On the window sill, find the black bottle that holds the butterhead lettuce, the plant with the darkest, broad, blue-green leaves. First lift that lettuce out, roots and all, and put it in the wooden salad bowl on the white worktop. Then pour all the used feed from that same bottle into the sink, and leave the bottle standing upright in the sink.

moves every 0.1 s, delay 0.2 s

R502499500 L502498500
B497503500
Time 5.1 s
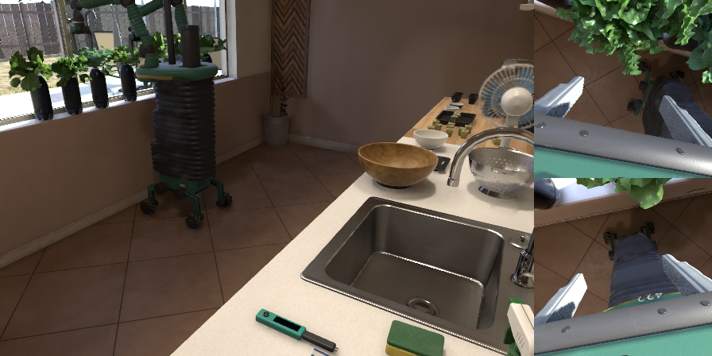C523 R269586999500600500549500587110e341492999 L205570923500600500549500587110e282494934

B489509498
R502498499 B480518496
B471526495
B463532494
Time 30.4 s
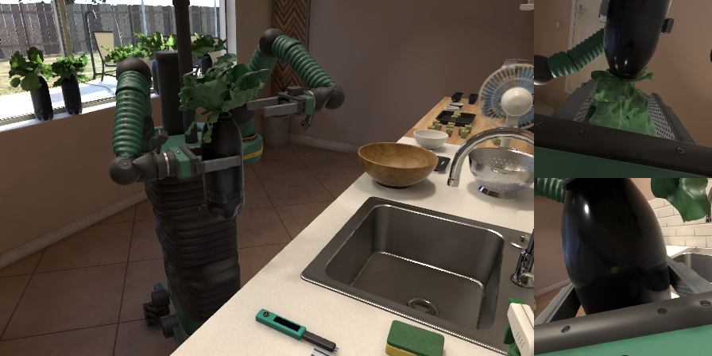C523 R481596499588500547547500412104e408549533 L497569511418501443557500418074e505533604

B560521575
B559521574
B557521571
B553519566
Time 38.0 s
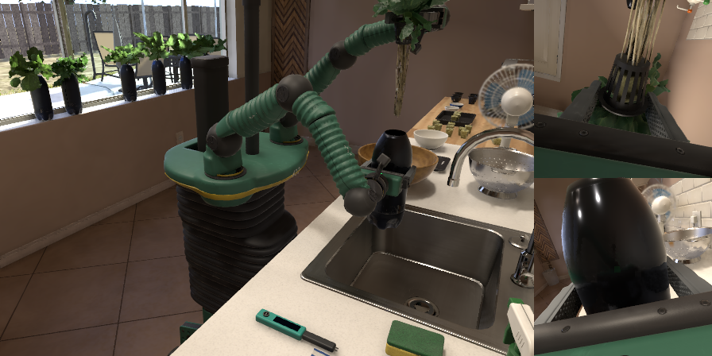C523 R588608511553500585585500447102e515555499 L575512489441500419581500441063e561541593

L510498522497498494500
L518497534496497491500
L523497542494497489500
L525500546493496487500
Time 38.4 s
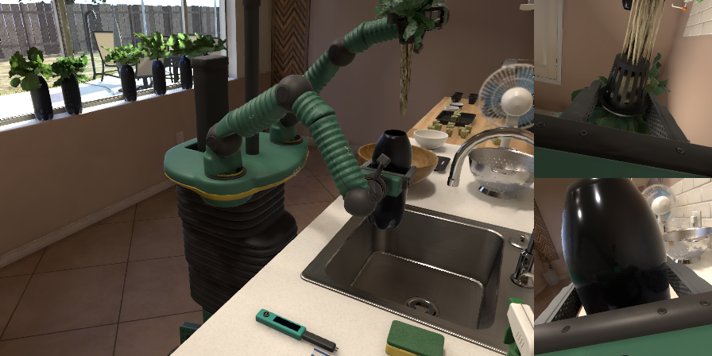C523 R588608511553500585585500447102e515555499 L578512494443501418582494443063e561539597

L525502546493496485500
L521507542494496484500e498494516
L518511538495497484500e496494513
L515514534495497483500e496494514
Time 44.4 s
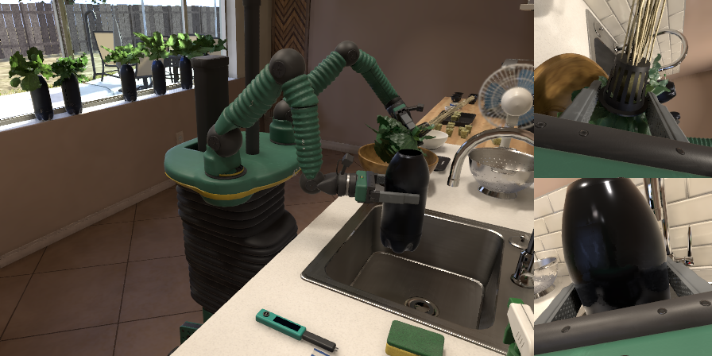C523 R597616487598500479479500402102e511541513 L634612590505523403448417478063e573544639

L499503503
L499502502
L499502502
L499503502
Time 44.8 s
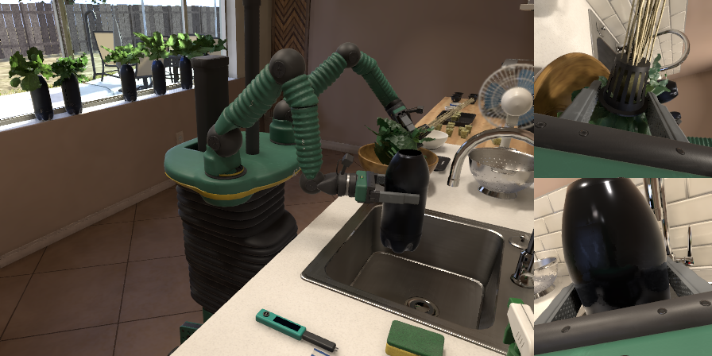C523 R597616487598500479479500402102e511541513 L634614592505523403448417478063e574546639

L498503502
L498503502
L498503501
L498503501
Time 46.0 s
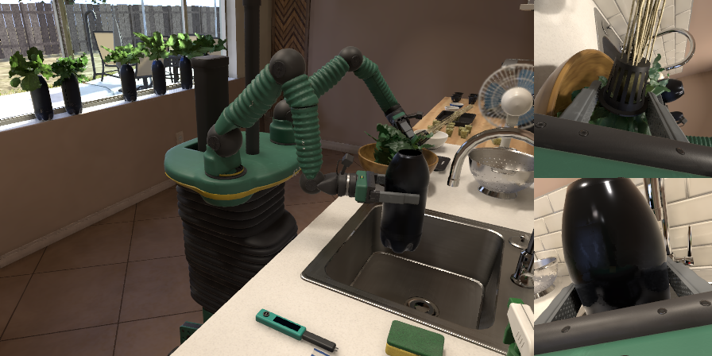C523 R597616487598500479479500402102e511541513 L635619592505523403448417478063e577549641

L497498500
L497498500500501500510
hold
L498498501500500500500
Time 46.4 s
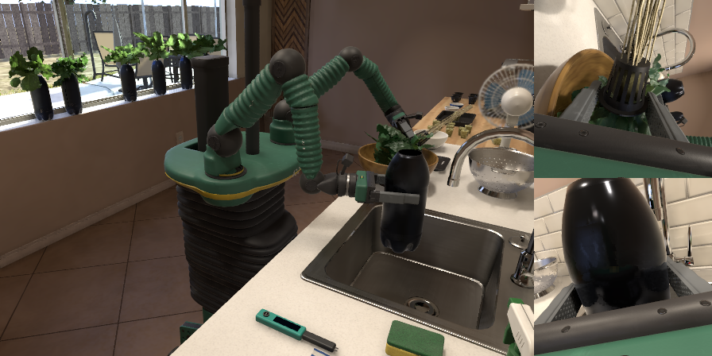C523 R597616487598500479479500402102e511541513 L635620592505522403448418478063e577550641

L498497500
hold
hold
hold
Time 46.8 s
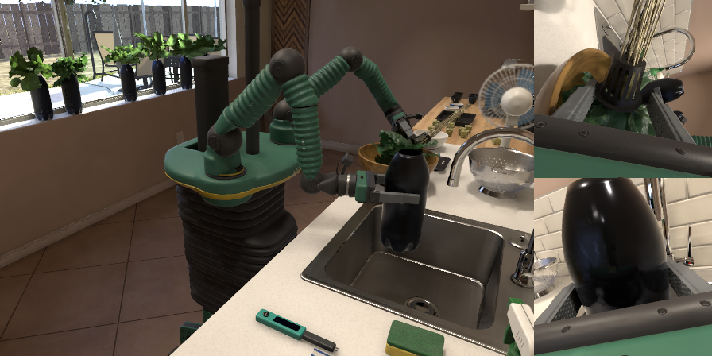C523 R597616487598500479479500402102e511541513 L635620593505522403448417478073e577550641

L497497500500500500495
hold
hold
L498498500500500500504
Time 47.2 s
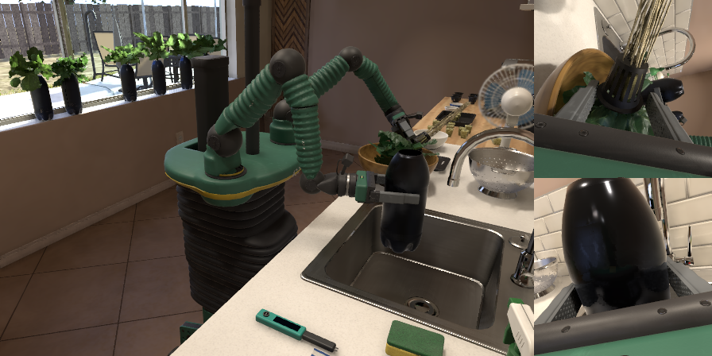C523 R597616487598500479479500402102e511541513 L634619593505523403448417478068e577549641

hold
L497497499
hold
hold
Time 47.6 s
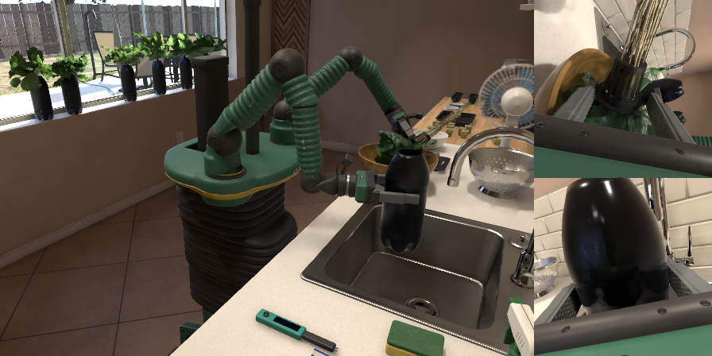C523 R597616487598500479479500402102e511541513 L634619592505523403448417478072e577549641

hold
L498499499502498501500
L498500498505496502504
L497500497506495503500
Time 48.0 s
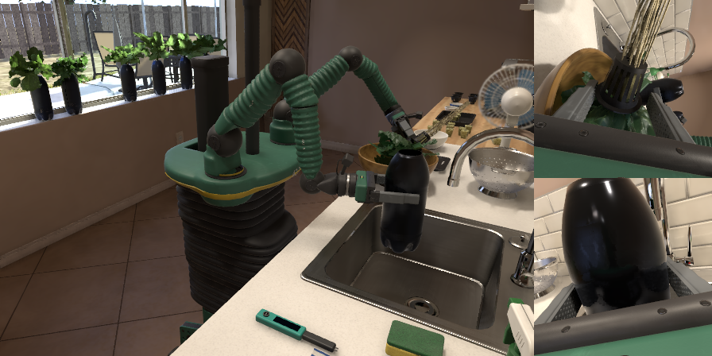C523 R597616487598500479479500402102e511541513 L634619592505523403448417478072e577549640

L497500496506495504503
L497500496506496505500
L497501496505496506503
L497502497504497506500
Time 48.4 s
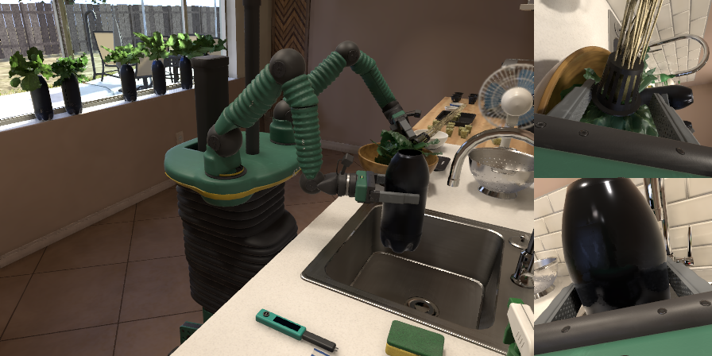C523 R597616487598500479479500402102e511541513 L634620591511532406455417467079e573544638

L497502497503498506503
L497502497503498506500
L497501497503498505504
L497501497503497505500
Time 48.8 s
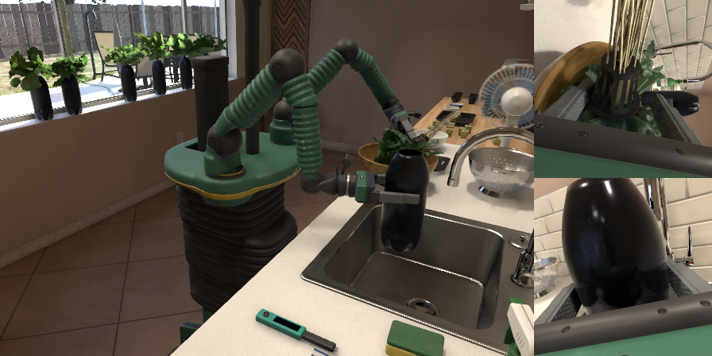C523 R597616487598500479479500402102e511541513 L634622590512538408464416460086e571542635

L497502496504497506503
L497503496505497506500
L497503496505497506503
L497504496505497507500
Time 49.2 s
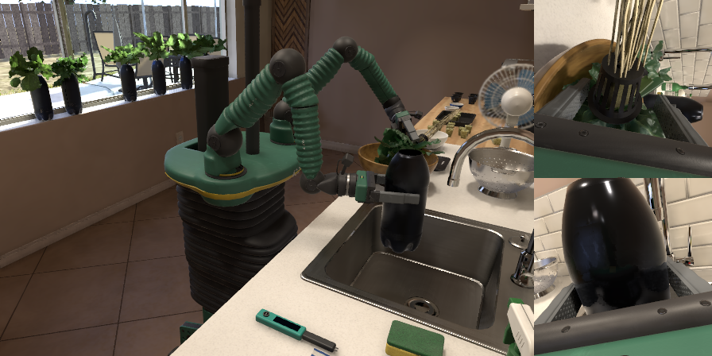C523 R597616487598500479479500402102e511541513 L634623589512544411473416454093e570540633

L497504496505498506500
L497503496503499504500
hold
L496501498
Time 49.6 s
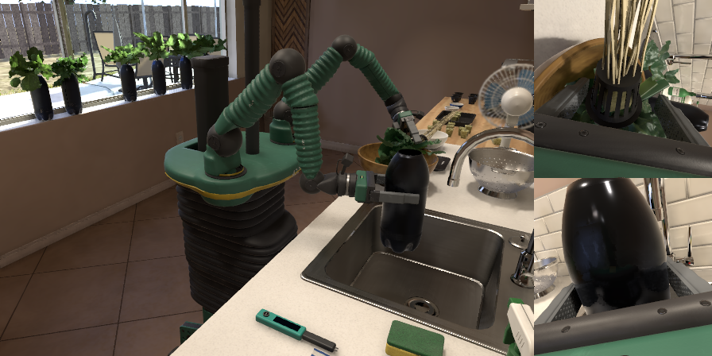C523 R597616487598500479479500402102e511541513 L635625588511551415481417447096e569539630

hold
hold
L496499501
L495497504
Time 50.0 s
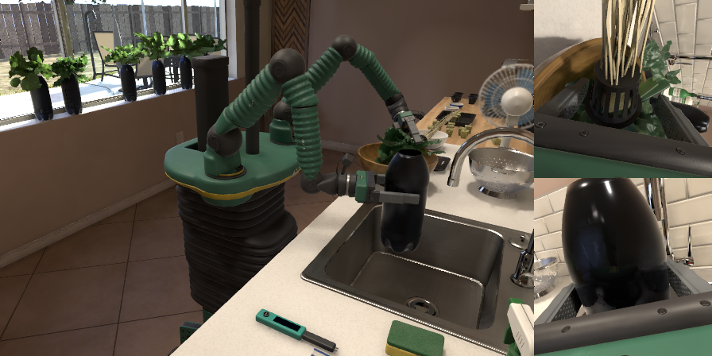C523 R597616487598500479479500402102e511541513 L635625588511552415482417447096e568539630

L495495507
L495493508
L496492508
L497492508
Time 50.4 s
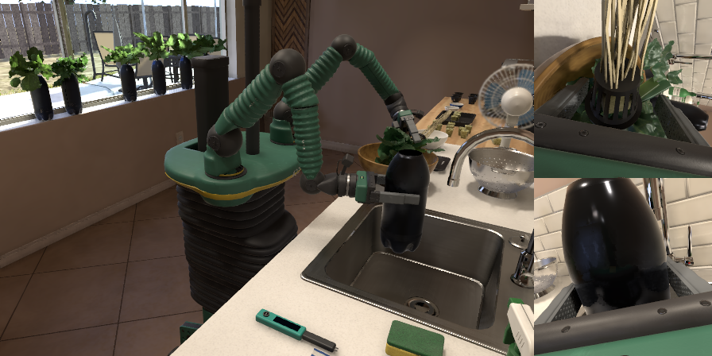C523 R597617487598500479479500402102e511541513 L634624589511552415482417447096e568538631

L497493508
L497492508
L496489511
L496486514
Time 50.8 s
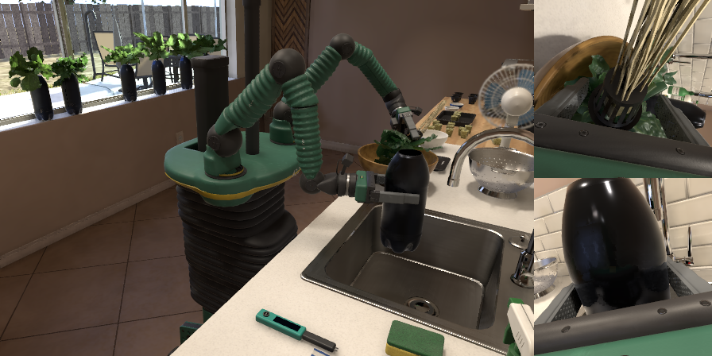C523 R597616487598500479479500402102e511541513 L633622593511552415482417447096e567538632

L496484516
L496483517
L496478515
L496472514
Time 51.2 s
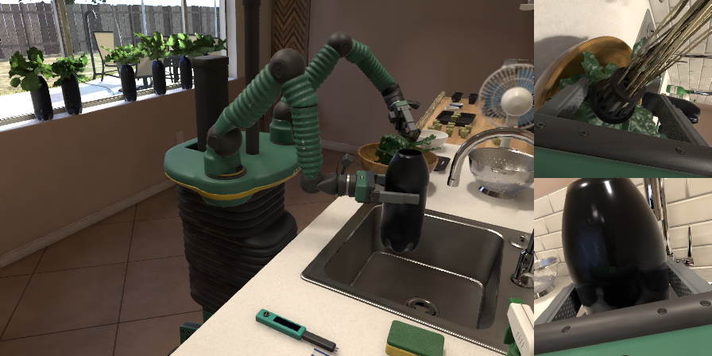C523 R597616487598500479479500402102e511541513 L632617599511552415482417447096e565536633

L496464513
L496458513500500500500
L496456513
L496458512
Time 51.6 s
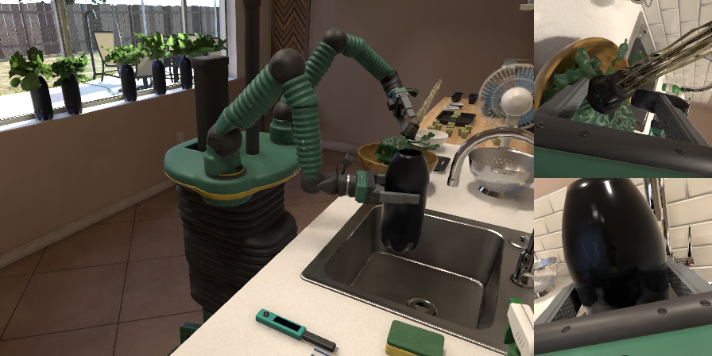C523 R597616487598500479479500402102e511541513 L632604605511552415482417447096e560533635

L497466510
L498475507
L498486503
hold
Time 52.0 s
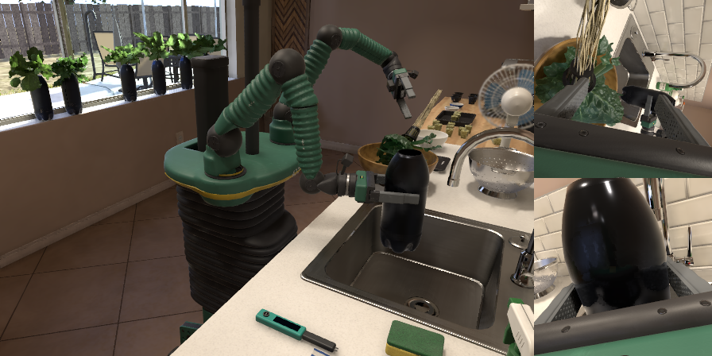C523 R597616487598500479479500402102e511541513 L631588610511552416483417446096e555530635

hold
hold
R497495497496500500500
R496494493492500501500
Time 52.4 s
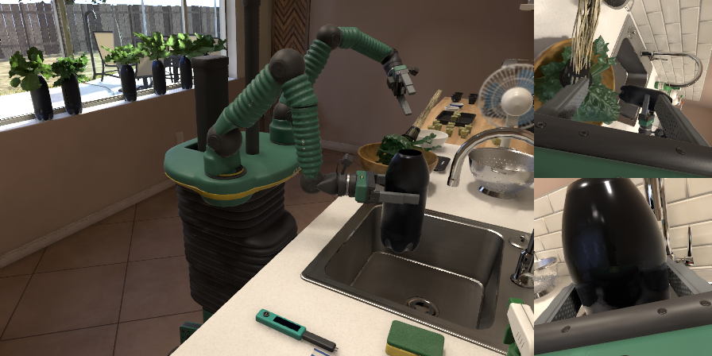C523 R597616487598500479479500402102e511541513 L631587610511552415483417447096e555530635

R495494489487500502500
R495494486484500503500
R495493485482500504500
R495492485482500503500
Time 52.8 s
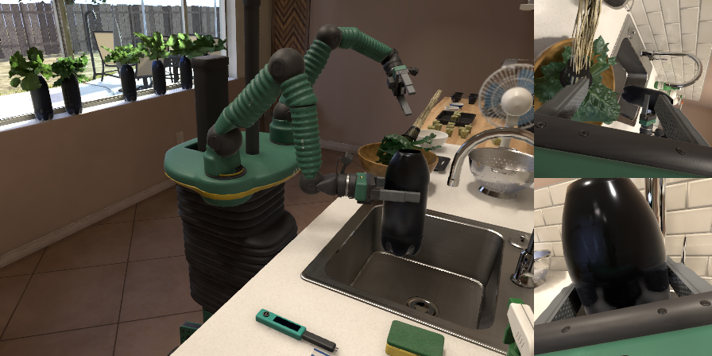C523 R596615483598500479479485403102e510541513 L631587610511552415483417447096e555530635

R494494486481500503500
R495498487481500504500
R496501489482500504500
R496503489482500503500
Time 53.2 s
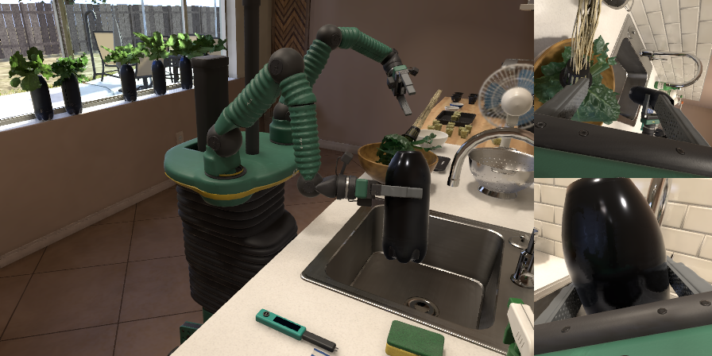C523 R594614477598500479481457412102e510541513 L631587610511552415483417447096e555530635

R495505489481500504500
R496505490481500504500
R496505492481500504500
R496507493480500504500
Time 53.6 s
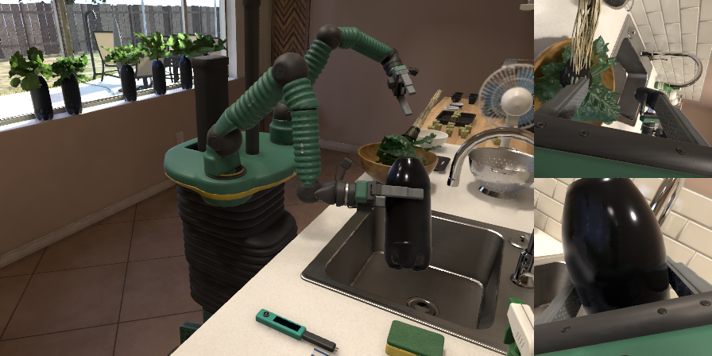C523 R593617472598500479484434426102e513543512 L631587610511552415483417447096e555530635

R497509494480500504500
R498510495481500504500
R497510496481500504500
R497510497481500504500
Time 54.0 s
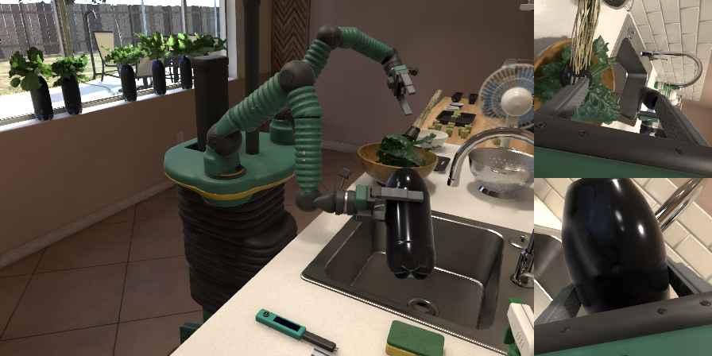C523 R593621469598499479488416448102e517548510 L631587610511552415483417447096e555530635

R497507498483500504500
R498505499486500503500
R498504500488500502500
R498504501488500502500
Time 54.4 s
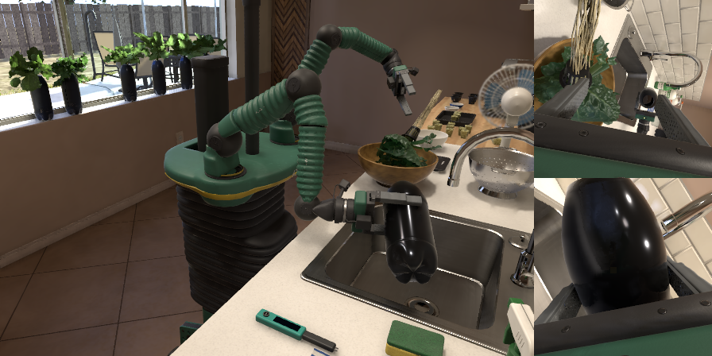C523 R592627467598500479494405470102e521553510 L631587610511552415483417447096e555530635

R499503501489500503500
R499501501490500502500
R498500502490500502500
R498500502491500502500
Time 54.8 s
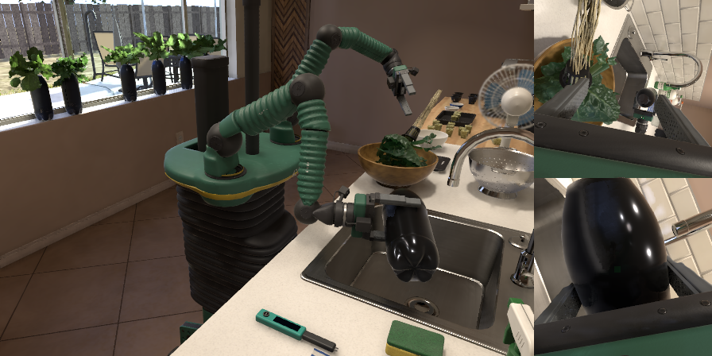C523 R592629468598500479497401484102e524556511 L631587610511552415483417447096e555530635

R499499501491500501500
R499498502491500501500
R499498502491500502500
R499497502491500502500
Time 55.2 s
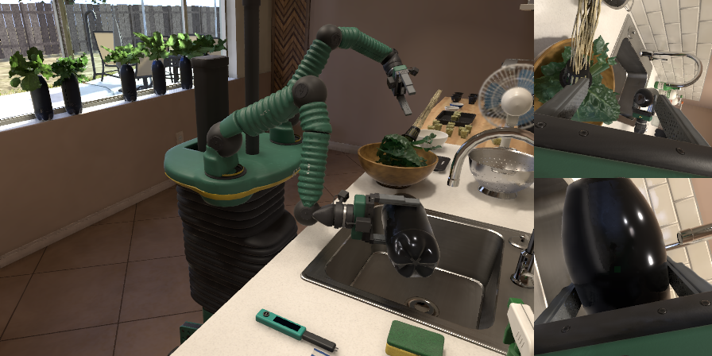C523 R592630468598500479499400497102e526558512 L631587610511552415483417447096e555530635

R499496503492500501500
R499495503492500501500
R499495503492500501500
R498495503492500502500
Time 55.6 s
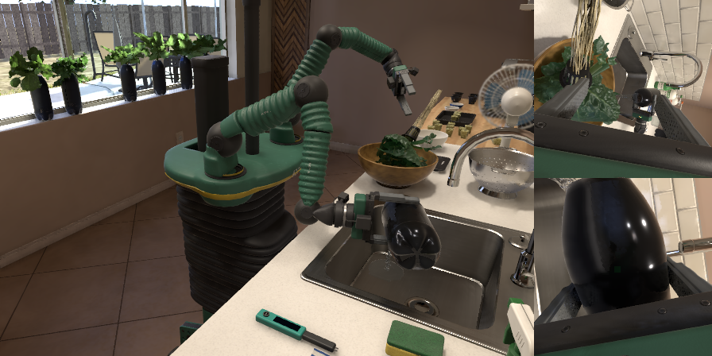C523 R593630469598500479502400509102e527558514 L631587610511552415483417447096e555530635

R498496503492500502500
R499496504492500501500
R499495504492500501500
R500495503492500501500
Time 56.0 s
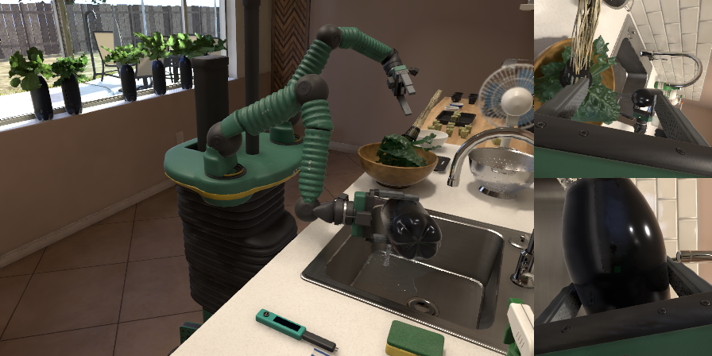C523 R593629470598501479505402521102e528557517 L631587610511552415483417447096e555530635

R500495503492500501500
R499496504492500501500
R499496506491500502500
R500497506490500502500
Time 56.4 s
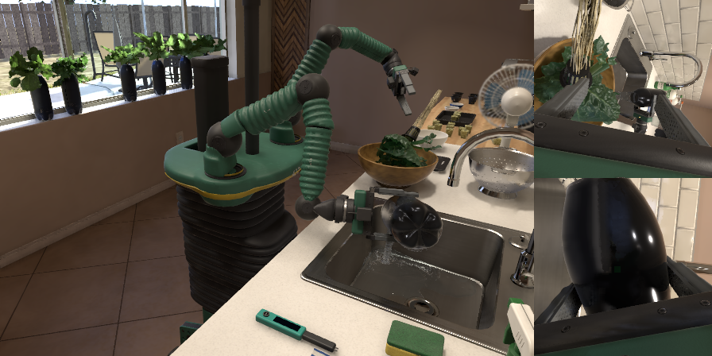C523 R593628472598500479507406533102e529557519 L631587610511552415483417447096e555530635

R500497506489500502500
R500497507488500503500
R500497508488500503500
R500497508488500502500
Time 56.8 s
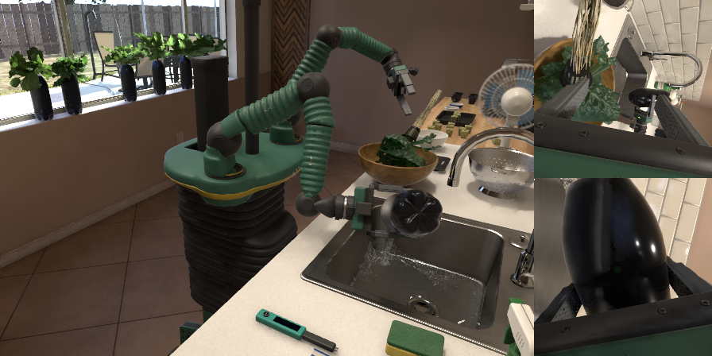C523 R594627475598500479510413548102e530557523 L631587611511552415483417447096e555530635

R500497509488500502500
R500497509488500502500
R500497507490500502500
R500497506492500502500
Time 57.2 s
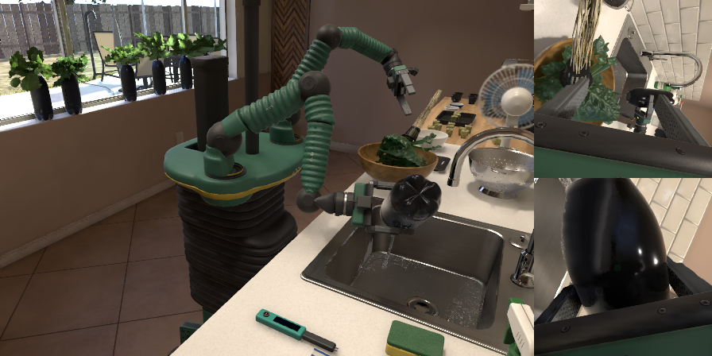C523 R594627478598500479514424563102e531557528 L631587611511552415483417447096e555530635

hold
hold
R499499499
hold
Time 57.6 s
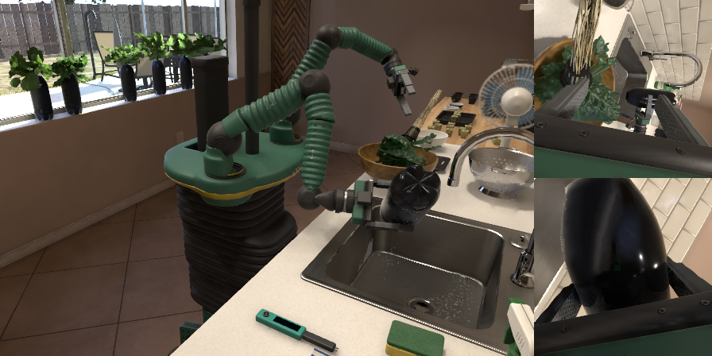C523 R595626481598501479516430570102e531556531 L631587611511552415483417447096e555530635

hold
L498498500
hold
hold
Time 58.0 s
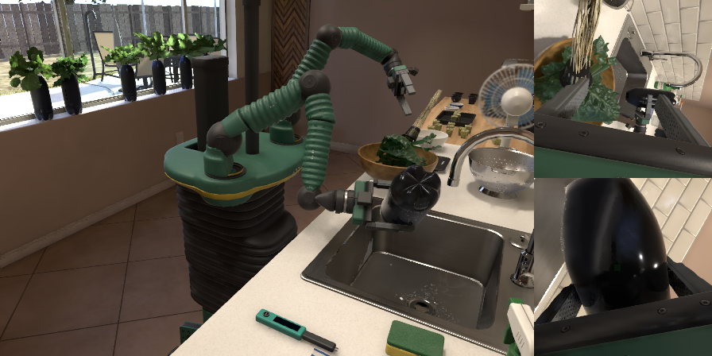C523 R595626480598501479516430570102e531557531 L631587610511552415483417447096e555530635

hold
hold
hold
R499499499
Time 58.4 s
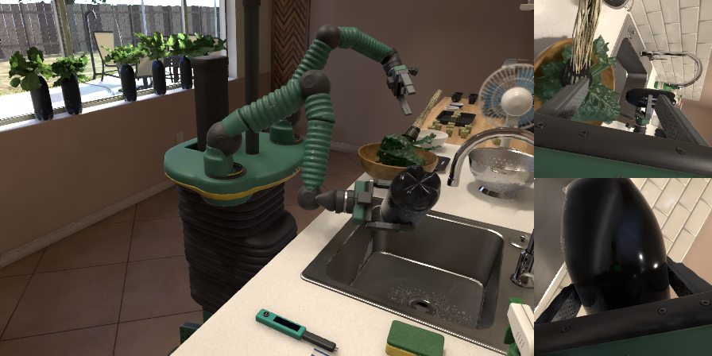C523 R595626480598501479516430570102e531557531 L631586611511552415483417447096e555530635

hold
hold
hold
hold
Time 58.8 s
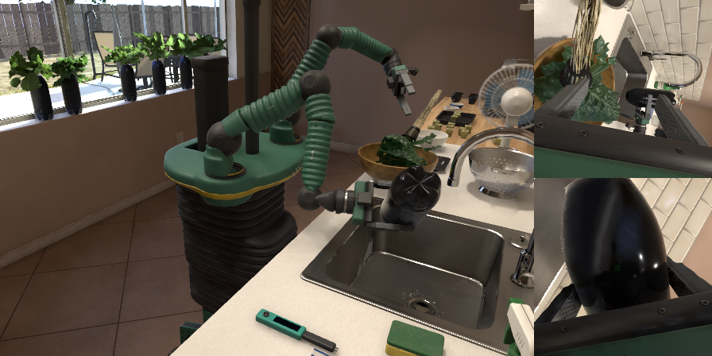C523 R595626480598501479516430570102e531557531 L631586611511552415483417447096e555530635

hold
hold
hold
hold
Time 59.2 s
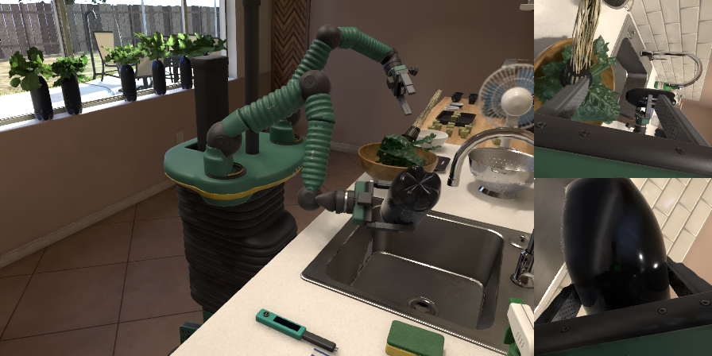C523 R595626480598501479516430570102e531557531 L631586611511552415483417447096e555530635

hold
hold
hold
hold
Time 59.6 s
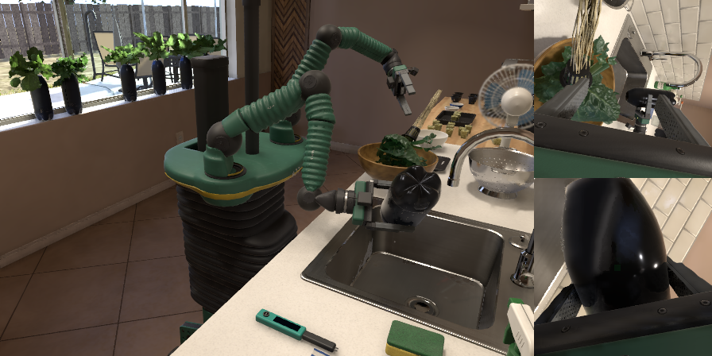C523 R595626480598501479516430570102e531557531 L631586611511552415483417447096e555530635

hold
hold
hold
hold
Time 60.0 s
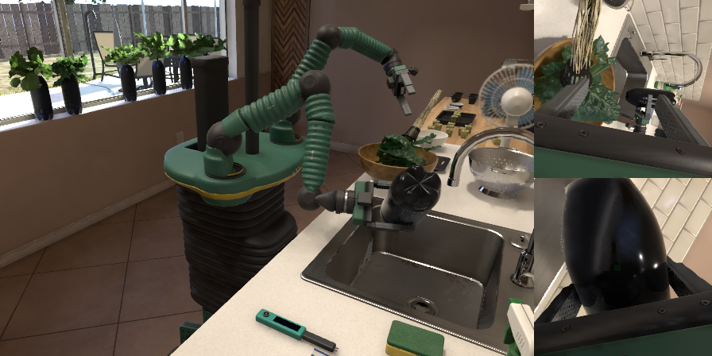C523 R595626480598501479516430570102e531557531 L631586611511552415483417447096e555530635

hold
hold
hold
hold
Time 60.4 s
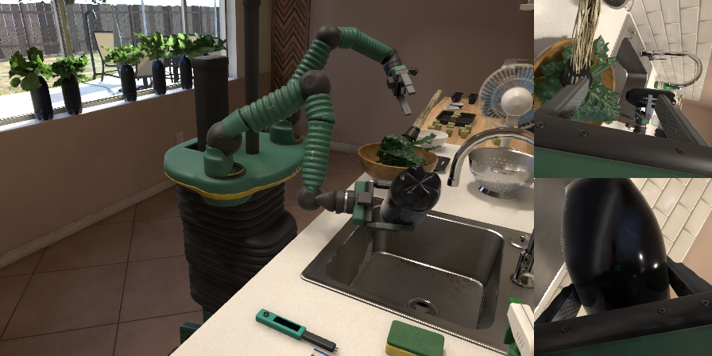C523 R595626480598501479516430570102e531557531 L631586611511552415483417447096e555530635

R498498497503500499500
R497498494508500498500
R496498491513500497500
R496498489516500496500
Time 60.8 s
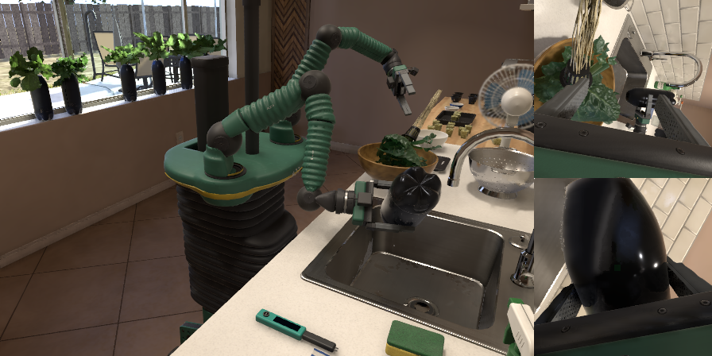C523 R595626479598501479515428567102e531557531 L631586611511552415483417447096e555530635

R496499488517500496500
R496499487518500496500
R496499489518500496500
R496499490518500496500
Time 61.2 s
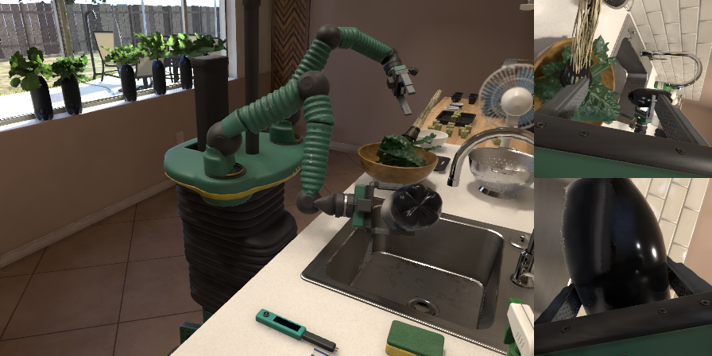C523 R594626475598500479510413548102e530556525 L631586611511552415483417447096e555530635

R497500491518500496500
R497500493518500497500
R497501494518500497500
R497501494518500496500
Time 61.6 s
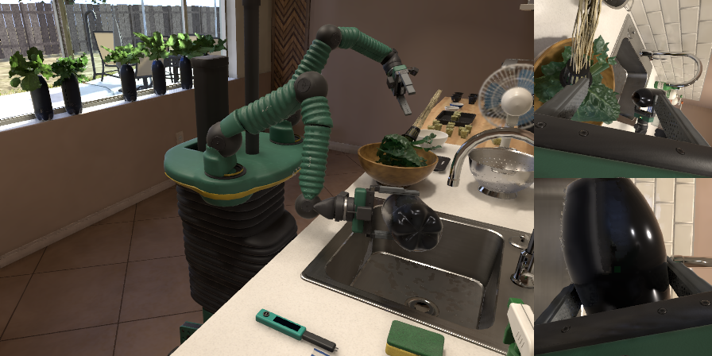C523 R593627471598500479504403522102e527556518 L631586611511552415483417447096e555530635

R498501494518500496500
R499501495518499497500
R502502498517496497500
R505504501517494498500
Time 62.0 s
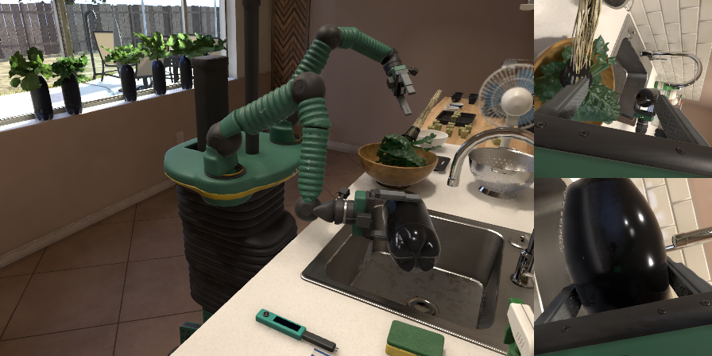C523 R593628468598500479499400494102e525556514 L631586611511552415483417447096e555530635

R508505503517493499500
R510505504516492499500
R510504504516491498500
R509504505516491498500
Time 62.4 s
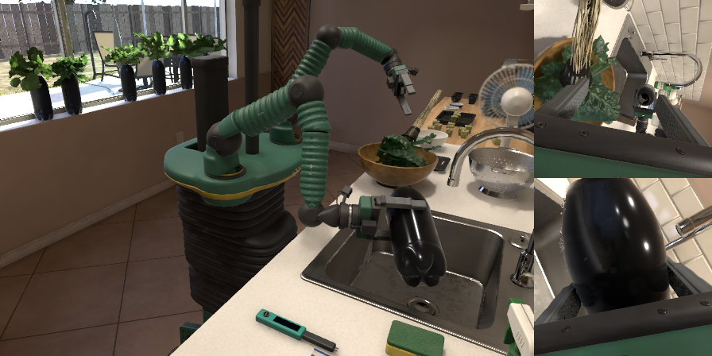C523 R596630469599501488498405469102e524557509 L631586611511552415483417447096e555530635

R509505507516491500500
R509505508516491501500
R509505511516491502500
R509505513515491502500
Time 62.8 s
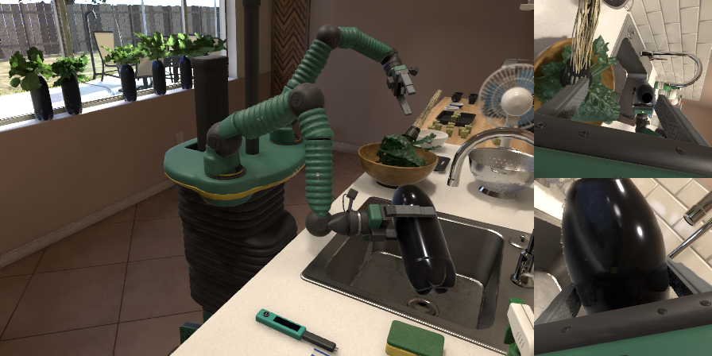C523 R601633472600501502502416446102e524561504 L631586610511552415483417447096e555530635

R509506514515490503500
R509506514516490503500
R508505514516491503500
R508505514516491503500
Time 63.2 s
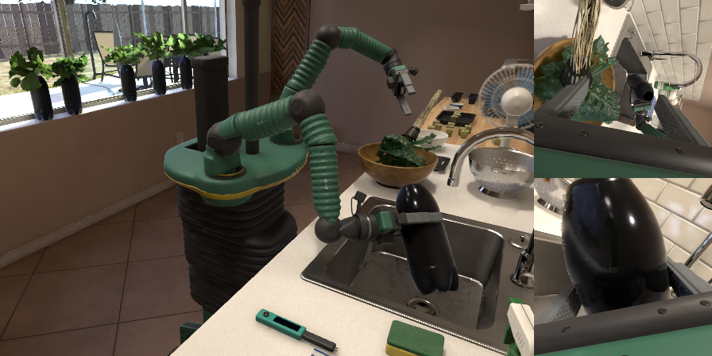C523 R606636477599503517514431429102e524565501 L631586611511552415483417447096e555530635

R508505514515491503500
R508505514515491504500
R507505515515491506500
R507506516515491507500
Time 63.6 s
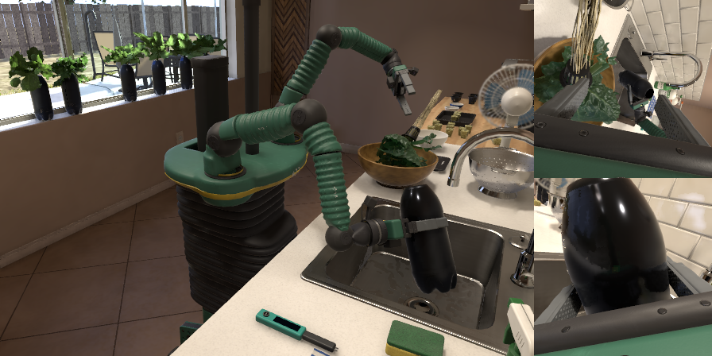C523 R610639483595501531527451417102e525570498 L631586611511552415483417447096e555530635

R506506517514492507500
R506506517514492507500
R506506516515492508500
R506506515514492507500
